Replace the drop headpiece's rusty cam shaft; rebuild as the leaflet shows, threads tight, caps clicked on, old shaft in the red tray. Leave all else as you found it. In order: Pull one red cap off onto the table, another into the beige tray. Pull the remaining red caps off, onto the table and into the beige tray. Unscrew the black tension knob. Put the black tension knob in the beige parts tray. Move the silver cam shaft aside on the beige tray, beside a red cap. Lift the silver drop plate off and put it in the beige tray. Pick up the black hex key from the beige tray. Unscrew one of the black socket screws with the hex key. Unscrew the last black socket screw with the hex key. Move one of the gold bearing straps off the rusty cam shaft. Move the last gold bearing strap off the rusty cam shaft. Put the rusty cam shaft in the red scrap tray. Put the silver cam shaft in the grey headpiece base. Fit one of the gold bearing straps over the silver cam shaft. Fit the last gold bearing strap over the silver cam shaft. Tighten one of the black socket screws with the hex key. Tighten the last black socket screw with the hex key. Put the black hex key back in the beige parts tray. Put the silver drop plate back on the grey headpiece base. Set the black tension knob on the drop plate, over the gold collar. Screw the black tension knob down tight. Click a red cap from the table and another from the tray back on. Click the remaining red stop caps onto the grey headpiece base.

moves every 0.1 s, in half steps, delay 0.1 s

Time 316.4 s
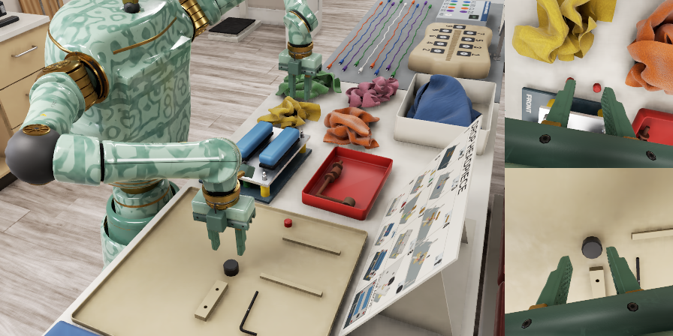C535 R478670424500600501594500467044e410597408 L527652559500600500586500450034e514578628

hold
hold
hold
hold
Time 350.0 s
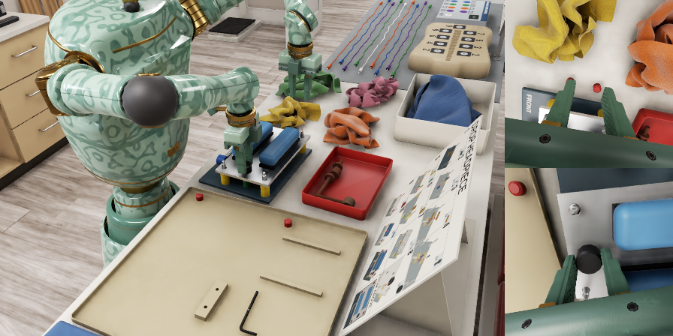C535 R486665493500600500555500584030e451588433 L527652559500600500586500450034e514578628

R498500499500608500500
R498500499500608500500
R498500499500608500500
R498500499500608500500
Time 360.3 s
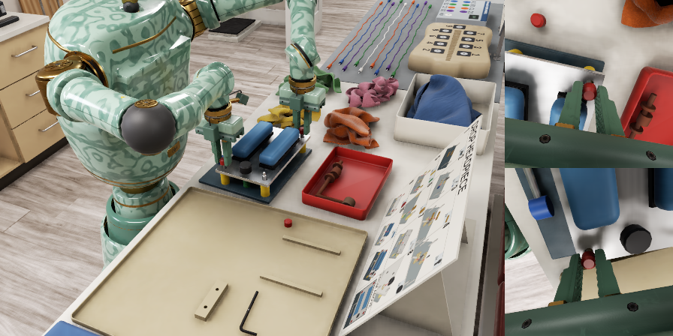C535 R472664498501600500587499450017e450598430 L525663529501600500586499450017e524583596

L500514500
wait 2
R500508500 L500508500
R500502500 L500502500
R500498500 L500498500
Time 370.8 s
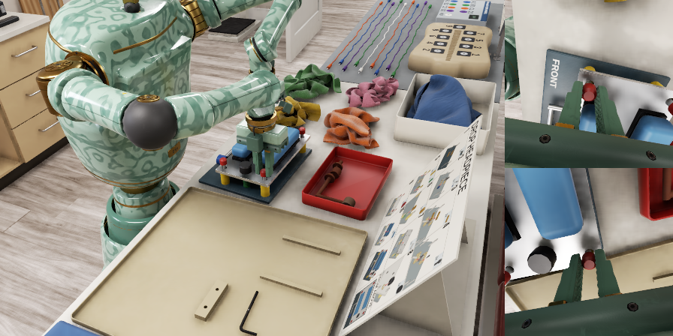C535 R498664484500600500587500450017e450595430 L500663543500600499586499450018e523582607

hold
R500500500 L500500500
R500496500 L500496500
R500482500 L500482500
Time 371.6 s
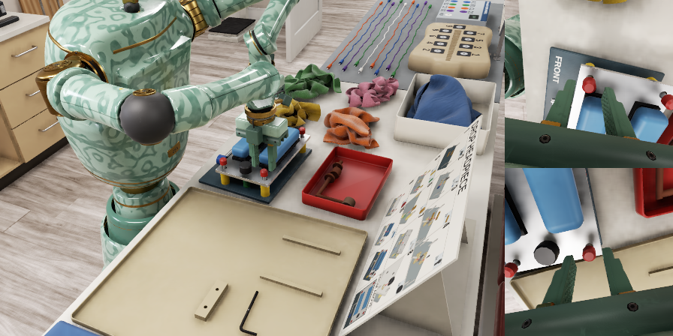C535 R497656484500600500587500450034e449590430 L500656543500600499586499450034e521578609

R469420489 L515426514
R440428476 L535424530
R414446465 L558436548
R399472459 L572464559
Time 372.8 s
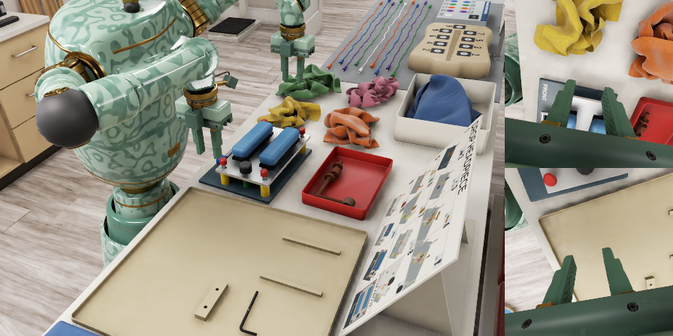C535 R468640471500600499587500451034e423583415 L522639561500600500586500449034e511576632

hold
hold
hold
hold
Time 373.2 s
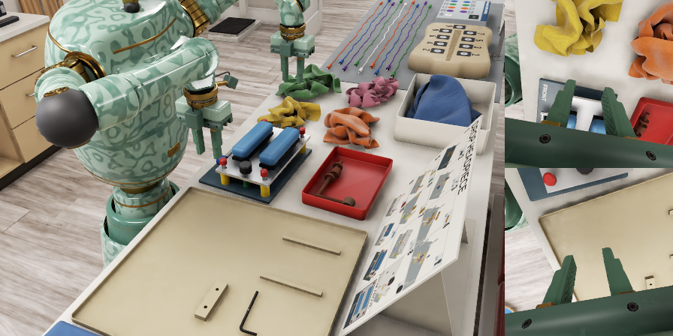C535 R468640471500600499587500450034e423583415 L522639561500600500586500449034e511576632

hold
hold
hold
hold
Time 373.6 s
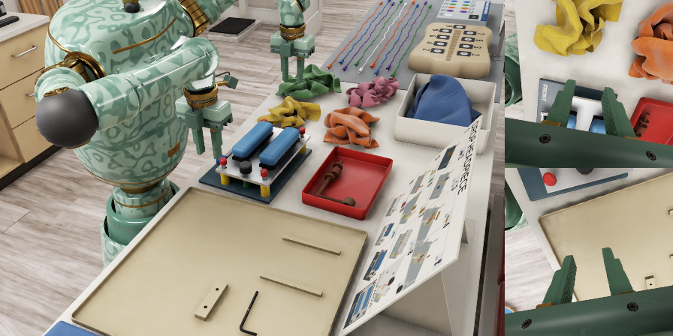C535 R468640471500600499587500450034e423583415 L522639561500600500586500449034e511576632

done
